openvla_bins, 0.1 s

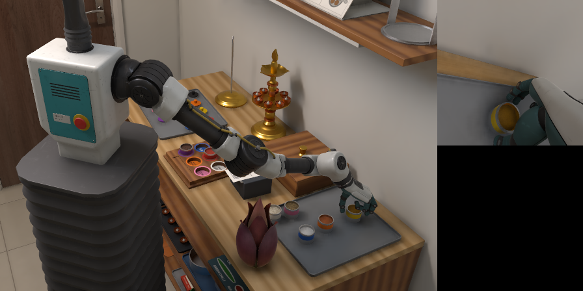R 452 214 1655, -2 83 56, 100 4 -3, 64, tips 15 7 125, 23 86 126, 6 86 125, -10 40 66, -22 39 59. Base. Camera 1924, 2 -83 -56

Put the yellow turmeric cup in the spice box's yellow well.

128 128 128 128 128 128 146 128 128 128 128 128 128 128 128 128 128 128 128 128 128 128 128 128 128
